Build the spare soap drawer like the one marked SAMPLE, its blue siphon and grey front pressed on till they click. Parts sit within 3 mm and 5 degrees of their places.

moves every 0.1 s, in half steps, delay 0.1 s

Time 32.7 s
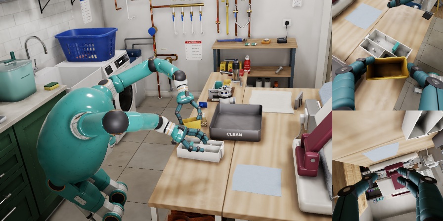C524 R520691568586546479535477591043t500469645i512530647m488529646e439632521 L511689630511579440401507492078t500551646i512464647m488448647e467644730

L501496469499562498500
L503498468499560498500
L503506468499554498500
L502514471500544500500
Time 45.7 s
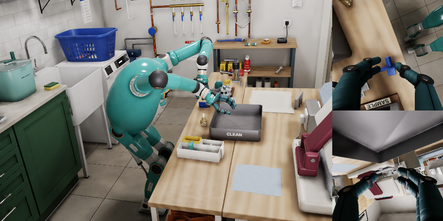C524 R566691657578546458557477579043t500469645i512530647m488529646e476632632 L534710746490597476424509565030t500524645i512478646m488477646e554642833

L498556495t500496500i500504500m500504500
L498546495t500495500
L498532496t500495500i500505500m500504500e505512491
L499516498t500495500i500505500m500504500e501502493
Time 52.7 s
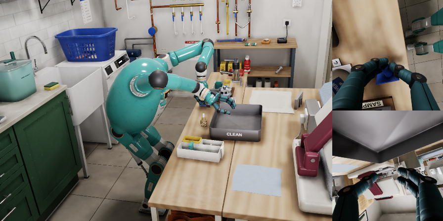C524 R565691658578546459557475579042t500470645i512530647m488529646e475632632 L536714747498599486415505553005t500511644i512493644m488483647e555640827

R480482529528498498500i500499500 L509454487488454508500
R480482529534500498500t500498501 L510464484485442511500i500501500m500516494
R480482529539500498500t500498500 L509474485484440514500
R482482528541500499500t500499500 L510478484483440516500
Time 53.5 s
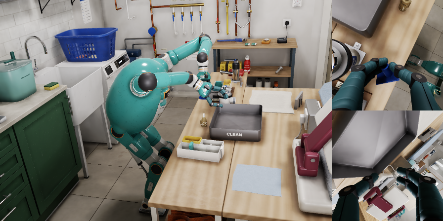C524 R557683672579560486557439555040t500471645i512528646m488528646e460633627 L540700741499593464403490477006t500511644i512493644m488483647e551635836

R480482529540502506500 L512480483481442526500
R482482528540504506500 L511480482482442528500
R481482531539504509500 L511482482482444528500
R481482531540502511500e482514495 L511482482483446530500t500490496i500502499m500516493
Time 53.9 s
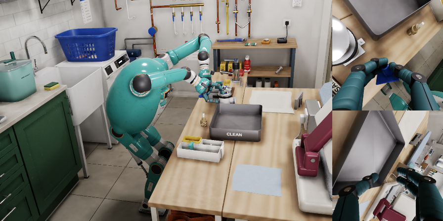C524 R553679679575566503561428533040t500471645i512528646m488528646e454634626 L543696736500587451426468442006t500511644i512493644m488483647e550636839

R481482531539504513500e486514493 L511482482482446532500
R482484528539504513500e486506498 L513482481481448535500
R481482531537504514500e486502498 L514484483481450535500
R481482531538504516500 L514484483482450537500
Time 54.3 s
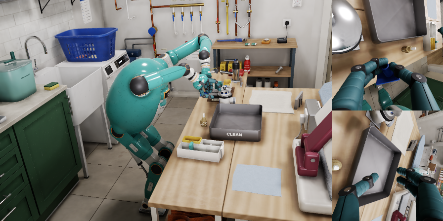C524 R549675686570569521569428510040t500471645i512528646m488528646e451636625 L546692732501580440463444425006t500511645i512493644m488484646e549636842

R480484529537504518500 L511484482481450539500
R482484528535504519500 L512482479480452542500e498502505
R483484530534506517500 L513484481480456542500e498502505
R483484530530504517500 L513484481480458544500e500504504
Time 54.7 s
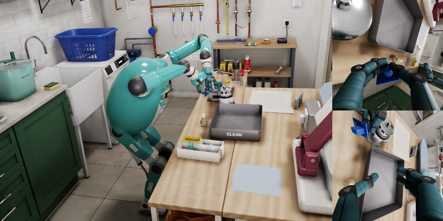C524 R544672692561570537578438489040t500471645i512528646m488528646e450636625 L548688727503571429509430430006t500511645i512493644m488484646e549637843

R483484530525504517500 L513484481480458544500
R483484530518502511500 L514482478483464541500
R484486527510500507500 L513482476485470535500
R486488522503500503500 L514480474490482522500
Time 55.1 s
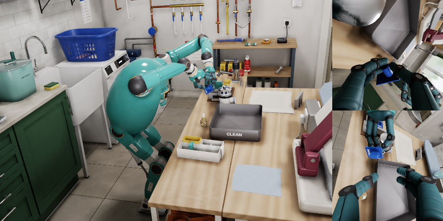C524 R540668699555569547583449477040t500471645i512528646m488528646e450635625 L551684723504562422549430448006t500511645i512493644m488484646e549638843

R489492518 L515480476496492511500
R493496510 L510486484
hold
hold
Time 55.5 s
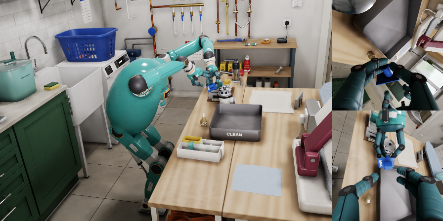C524 R538667702555569547583450477040t500471645i512528646m488528646e451634625 L554681719504560420557433453006t500511645i512493644m488484646e550638840

L500500500
R503502501
R514512511501500502500
R527524521499500503500
R533530525499500503500
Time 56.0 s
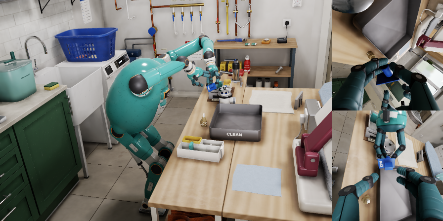C524 R541669704554570547584451477040t500471645i512528646m488528646e455633626 L554681719504560420557433453006t500511645i512493644m488484646e550638840

R531530525500500504500t500504500i500496500m500496500
R524526520t500505500m500495500
R516520515t500505500i500495500
R508512507t500505500i500496500m500495500
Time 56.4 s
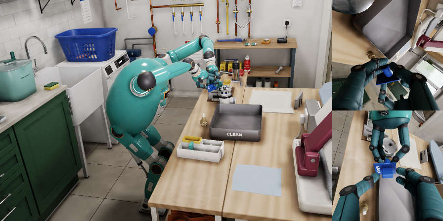C524 R546674708552571547585453477033t500474645i512525646m488524646e463631628 L554681719504560420557433453006t500511645i512493644m488484646e550638840

Rt500505500i500496500m500495500 Lt500490496i500501500m500517493
Rt500505500i500496500
Rt500505500i500501500m500495500
Rt500499500m500495500
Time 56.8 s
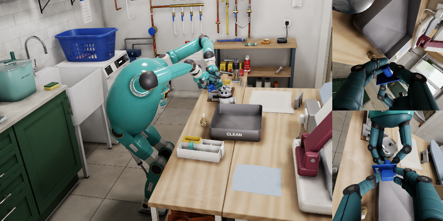C524 R547675709552571547585453477025t500479646i512523647m488520646e464631628 L554681719504560420557433453006t500511645i512493644m488484646e550638840

Rt500504498i500496499m500498499
Rt500513495i500490497m500491497
Rt500518493i500486496m500489496
Rt500512496i500492498m500490497 Lt500492497m500513495
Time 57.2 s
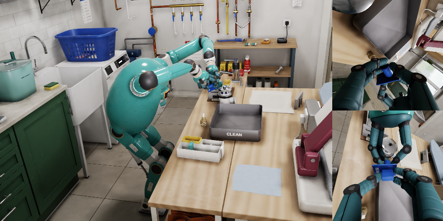C524 R547675709552571547585453477020t500481645i512519646m488519647e464631628 L554681719504560420557433453006t500511645i512493644m488484646e550638840

Rm500489496 Lt500497499i500501500m500504499
Rt500513495i500492498m500488496 Lt500501500i500499500m500499500
Rt500514494i500491497m500487495 Lt500502500i500498500m500498500
Rt500515494i500490497m500486495 Lt500503500i500496500m500497500
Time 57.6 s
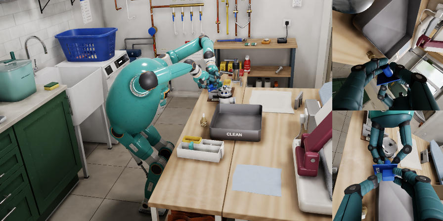C524 R547675709552571547585453477019t500482645i512518646m488519647e464631628 L554681719504560420557433453008t500513645i512493645m488482647e550638840

Rt500516494 Lt500504500i500495500m500496500
Rm500485495 Lt500513500i500486501m500490500
Ri500490497 Lt500511500i500487502m500492500
Rt500516493i500489496m500484494 Li500489502m500497500
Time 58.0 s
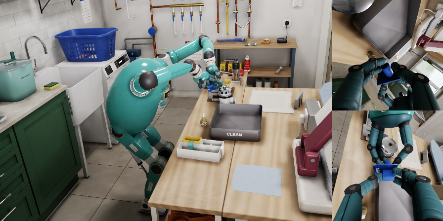C524 R547675709552571547585453477019t500482645i512518646m488519646e464631628 L554681719504560420557433453024t500521645i512484645m488476647e550638840

Rt500517493 Li500494501
Ri500488496 L499498503
Rt500518493m500483494 L499486518i500498500
L499472536
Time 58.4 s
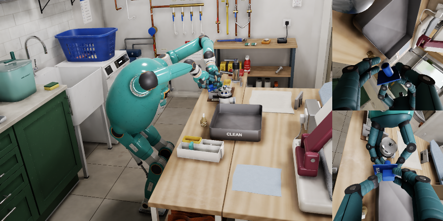C524 R547675709552571547585453477019t500482645i512518646m488519646e464631628 L554681719504560420557433453034t500526645i512476646m488475647e550638842

Rt500518492m500483493 L498464549
L495462553
Rt500519492i500487496m500482493 L496468546
Rt500520491i500486495 L497476532
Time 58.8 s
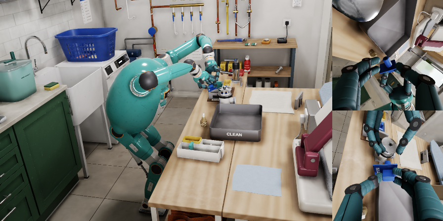C524 R547675709552571547585453477018t500483645i512518646m488518646e464631628 L553673729505560420557433453034t500526645i512475646m488475647e544637852

Rm500481493 L499488518
hold
hold
hold
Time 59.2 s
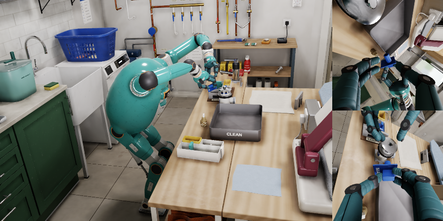C524 R547675709552571547585453477018t500483645i512518646m488518646e464632628 L553671733504560420557433453034t500526645i512475646m488475647e543637854

R498502477503506503500
R494506452507512510500
R491510436516524521500
R493510435522536530500
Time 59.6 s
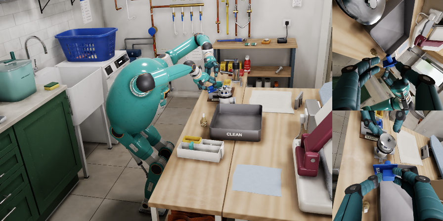C524 R546677700551572546586461466018t500483645i512518646m488518646e458634626 L553671733504560420557433453034t500526645i512475646m488475647e543637854

R493508440526542534500
R494508443527544536500
R492508444525544537500
R493508446523544536500
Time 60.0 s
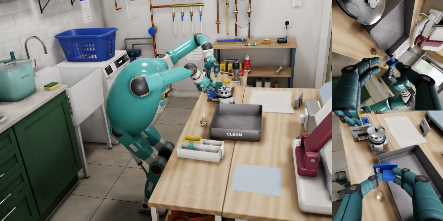C524 R544679688546577545575493435018t500483645i512518646m488518646e452637624 L553671733504560420557433453034t500526645i512475646m488475647e543637854

R493508446523546536500
R495508445523548536500
R495508445522548534500
R493508446522548534500
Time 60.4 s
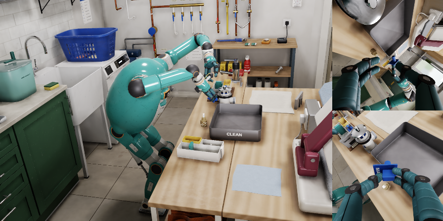C524 R543680676541581543546522414018t500483645i512518646m488518646e449639624 L553671733504560420557433453034t500526645i512475646m488475647e543637854

R492508444520548535500
R495506445519548533500
R495506445517548534500
R493508446517550534500
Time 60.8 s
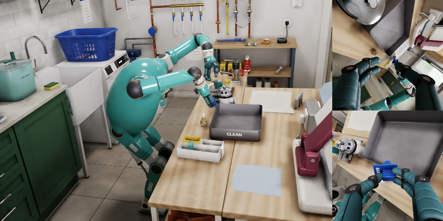C524 R541682664535584541505542409018t500483645i512518646m488518646e448640623 L553671733504560420557433453034t500526645i512475646m488475647e543637854

R493508446517550534500
R495508445515550533500
R495508445513552534500
R493508446513552534500
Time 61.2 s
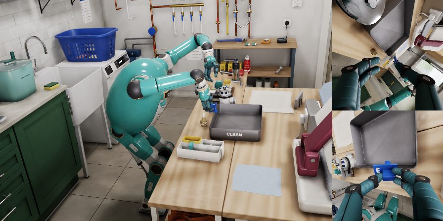C524 R540684652529588539460548422018t500483645i512518646m488518646e449640623 L553671733504560420557433453034t500526645i512475646m488475647e543637854

R493508446512552532500
R493508446511552530500e508492503
R493508446511554530500
R496506447511554530500
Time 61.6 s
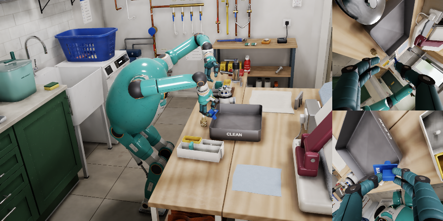C524 R538685640523590537424540449018t500483645i512518646m488518646e450639624 L553671733504560420557433453034t500526645i512475646m488475647e543637854

R495512445510554531500
R495512445508554532500
R493514446507554530500
R494514448506554528500
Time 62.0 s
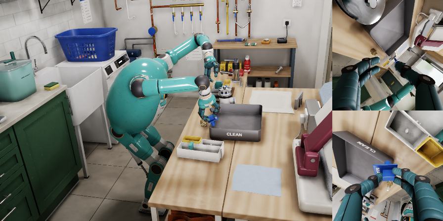C524 R537688628517592535403522487018t500483645i512518646m488518646e454639624 L553671733504560420557433453034t500526645i512475646m488475647e543637854

R494516448504554529500
R493520446504554529500
R494528443502544523500
R493538446501534517500
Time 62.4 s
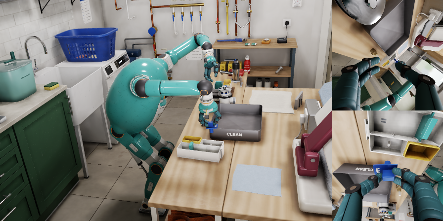C524 R535693616511594533403502525018t500483645i512518646m488518646e459639624 L553671733504560420557433453034t500526645i512475646m488475647e543637854

R498540466500518509500
R499536483499506503500
R500522496500502500500e503498501
hold
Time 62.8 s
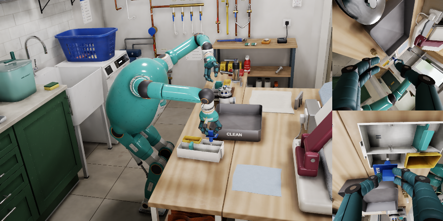C524 R534700611509594532406498534018t500483645i512518646m488518646e461641624 L553671733504560420557433453034t500526645i512475646m488475647e543637854

hold
hold
R500500500
R500504500
R500510500
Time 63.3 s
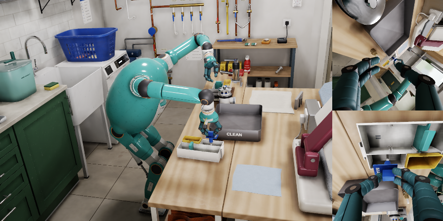C524 R535700611510594532406498534018t500483645i512518646m488518646e461640625 L553671733504560420557433453034t500526645i512475646m488475647e543637854

R499512498501498502500
R499512498t500519492m500480492
R500512500501500502500
R500512500
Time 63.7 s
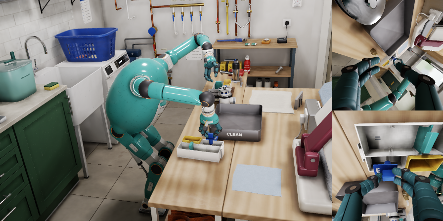C524 R534703611508594532406497533018t500483645i512518646m488518646e462641624 L553671733504560420557433453034t500526645i512475646m488475647e543637854

R500510500
R500510500
R500512500
hold
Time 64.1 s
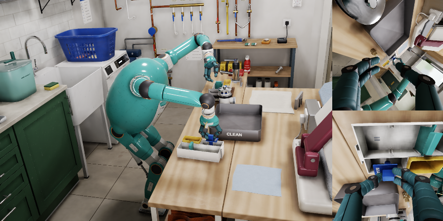C524 R534705611508594532406497533018t500483645i512518646m488518646e463642624 L553671733504560420557433453034t500526645i512475646m488475647e543637854

hold
hold
R500512500
R500524500
